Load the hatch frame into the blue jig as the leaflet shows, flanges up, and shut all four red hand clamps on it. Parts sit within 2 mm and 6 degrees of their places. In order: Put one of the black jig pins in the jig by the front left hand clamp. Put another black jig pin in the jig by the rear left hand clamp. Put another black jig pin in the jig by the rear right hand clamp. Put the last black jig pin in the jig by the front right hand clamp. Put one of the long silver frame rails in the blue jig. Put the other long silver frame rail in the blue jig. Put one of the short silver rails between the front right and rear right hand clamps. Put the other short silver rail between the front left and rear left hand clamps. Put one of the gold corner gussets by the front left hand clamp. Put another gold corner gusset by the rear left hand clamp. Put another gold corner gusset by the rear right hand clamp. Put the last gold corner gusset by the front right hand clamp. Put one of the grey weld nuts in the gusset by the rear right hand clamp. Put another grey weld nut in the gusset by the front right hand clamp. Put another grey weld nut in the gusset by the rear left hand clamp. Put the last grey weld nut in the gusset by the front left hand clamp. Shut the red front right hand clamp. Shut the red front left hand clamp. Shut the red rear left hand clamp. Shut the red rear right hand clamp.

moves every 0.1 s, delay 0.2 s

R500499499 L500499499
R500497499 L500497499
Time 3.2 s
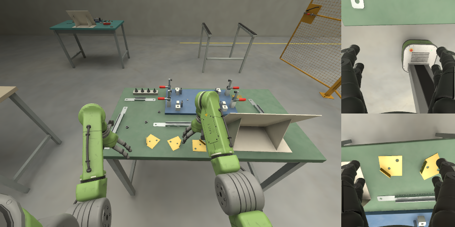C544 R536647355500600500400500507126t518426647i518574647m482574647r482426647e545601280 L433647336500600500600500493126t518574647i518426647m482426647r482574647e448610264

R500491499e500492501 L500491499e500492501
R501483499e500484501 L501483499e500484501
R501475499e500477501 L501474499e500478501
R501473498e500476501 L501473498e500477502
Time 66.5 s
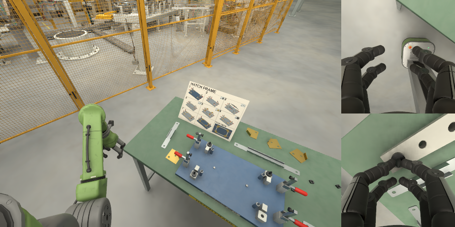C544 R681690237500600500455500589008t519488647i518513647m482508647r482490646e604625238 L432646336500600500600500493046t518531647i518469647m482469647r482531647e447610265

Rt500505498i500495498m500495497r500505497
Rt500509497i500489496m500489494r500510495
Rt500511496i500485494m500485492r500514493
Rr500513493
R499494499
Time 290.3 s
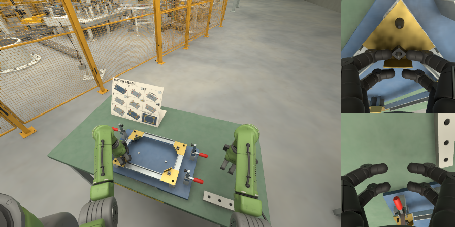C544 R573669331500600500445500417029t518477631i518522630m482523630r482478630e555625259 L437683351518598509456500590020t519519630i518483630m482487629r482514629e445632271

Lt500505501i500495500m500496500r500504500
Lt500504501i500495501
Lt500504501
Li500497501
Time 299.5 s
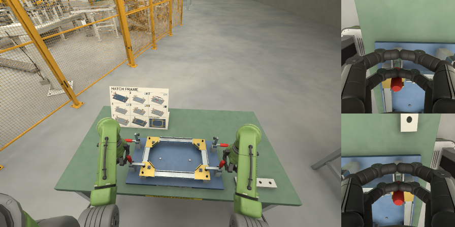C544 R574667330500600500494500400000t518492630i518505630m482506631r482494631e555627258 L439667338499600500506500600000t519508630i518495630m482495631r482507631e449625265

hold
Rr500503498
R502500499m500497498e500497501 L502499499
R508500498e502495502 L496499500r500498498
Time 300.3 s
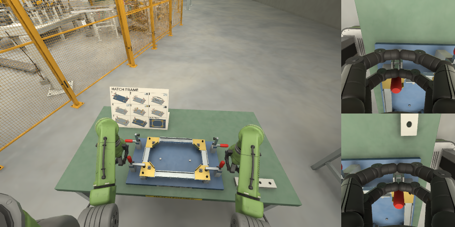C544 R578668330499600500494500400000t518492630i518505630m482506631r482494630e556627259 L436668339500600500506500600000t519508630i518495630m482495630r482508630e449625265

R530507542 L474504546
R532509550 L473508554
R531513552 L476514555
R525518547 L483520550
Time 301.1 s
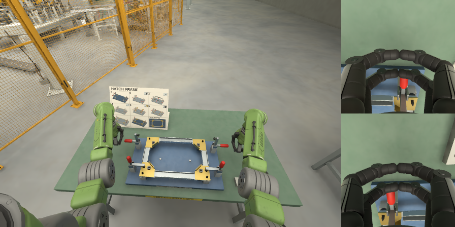C544 R597677360499600498494498400000t518492630i518505630m482507630r482494630e570619288 L421676371501600498506502600000t519508630i518495630m482495630r482508630e439618297

R482515502 L517517499
R477502499 L522503497
R478490499 L521491497
R484479500 L516479498
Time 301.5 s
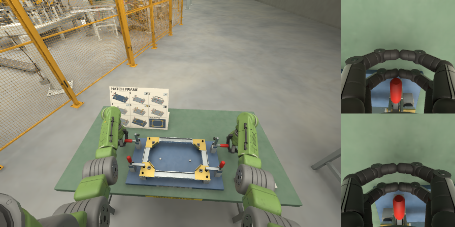C544 R594687365499600499494499400000t518492630i518505630m482507630r482494630e569620292 L425687376500600499506501600000t519508630i518495630m482495630r482508630e440619300

R491472500 L509471499
R492469500e498494504 L509469499
R488471499 L512470498
R484474500m500497498r500503498 L516474498m500504498
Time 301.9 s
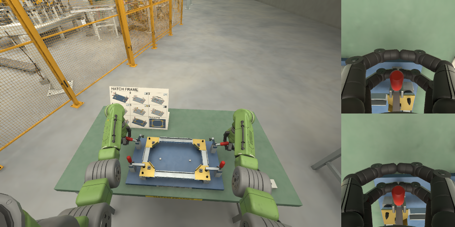C544 R587680365500600501494501400000t518492630i518505630m482507630r482493630e566620290 L431680375499600500506500600000t519508630i518495630m482494631r482508630e443619298

R482478500r500504498 L519478498r500497499
R481484500r500503498 L520484498
R483489500 L517489498
R487494500 L513494498i500503499
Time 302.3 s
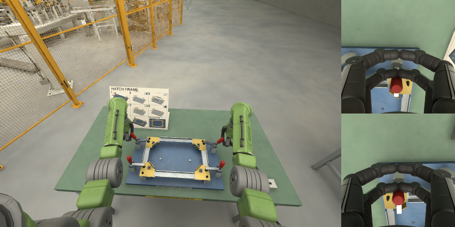C544 R582670366500600501494501400000t518492630i518505630m482507630r482493630e563618291 L437670375499600500506500600000t519508630i518495630m482494631r482507630e446617298

R491496499m500496499r500503499 L508497498
Rm500497499r500503499
R499499498
L506498498
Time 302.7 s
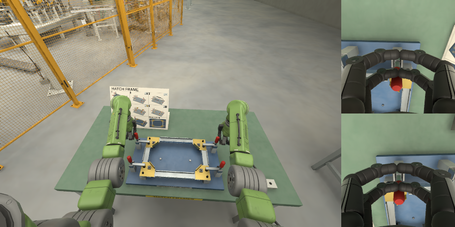C544 R576667366500600500494500400000t518492630i518505630m482507630r482494630e561617291 L442667375499600500506500600000t519508630i518495630m482494631r482507630e448615298

hold
R501500499 L504498499m500503498r500498499
R508500498t500495500i500505500m500504500r500496500 L498498499t500505501i500495500m500496499r500504500
R517499497t500485502i500518501m500517501r500483501e503498502 L489498500t500515502i500482501m500483500r500516501e494503504
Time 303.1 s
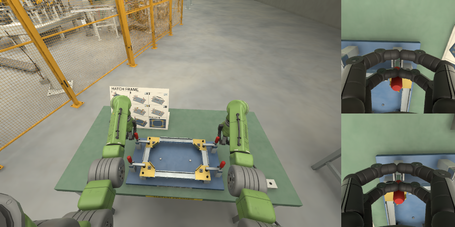C544 R576667366500600500494500400000t518492630i518505630m482506630r482494630e562617291 L442667374500600500506500600000t519508630i518495630m482494631r482507630e448615298

R531497496t500478502i500525501m500525501r500475501e513493504 L474496500t500521502i500475501m500475500r500523501e488500506
R540493496t500482500i500521500m500521500r500479500e518490505 L461493501t500517499i500479500r500520500
R542485497i500512500e520487508 L457486501t500509499
R537480497t500497499m500504499r500496499e519488508 L460481501
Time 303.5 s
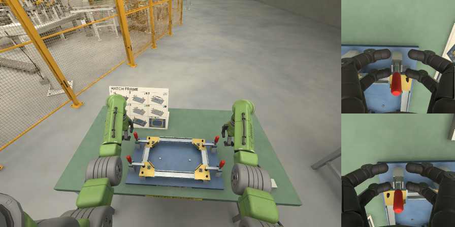C544 R582666366500600500494500400026t518478632i518520631m482520631r482480631e564615291 L437666375500600500506500600025t519522632i518481631m482481631r482520631e445615299

R527475497 L471476500501500500500r500501500
R517475497t500501500 L482475499
R508479498 L492478499t500499500m500501500r500499500
R504486498 L497485499
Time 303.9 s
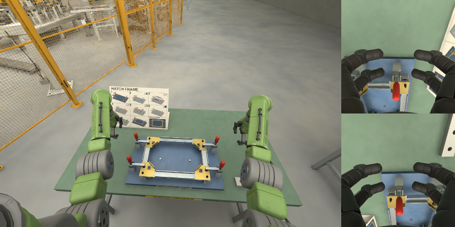C544 R597659365499600500494500400047t518468631i518531631m482532630r482469630e571611293 L421659376500600500506500600046t519531631i518469631m482469631r482532630e438611301

R501493498i500499500m500499500r500501500 L500493498
R500497499 L500497499
hold
hold
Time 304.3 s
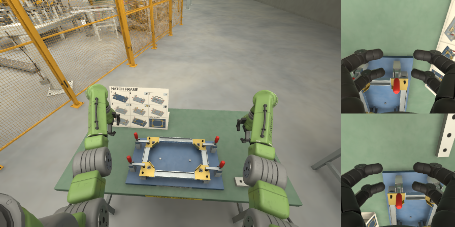C544 R599653365500600500494500400046t518469631i518531631m482531630r482469630e572607294 L419653376500600501506499600045t519531631i518469631m482470631r482531630e437608302

hold
hold
hold
hold
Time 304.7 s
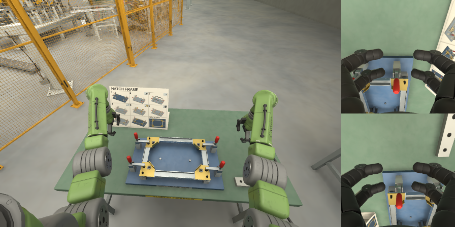C544 R599653365500600500494500400046t518469631i518531631m482531630r482469630e572607294 L419653376500600500506500600045t519531631i518469631m482470631r482531630e437607302

R500499499
hold
hold
hold
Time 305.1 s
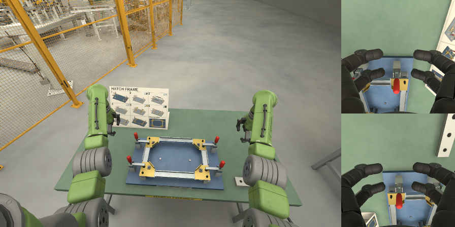C544 R599653365500600500494500400046t518469631i518531631m482531630r482469630e572607294 L419653376500600500506500600045t519531631i518469631m482470631r482531630e437607302

done
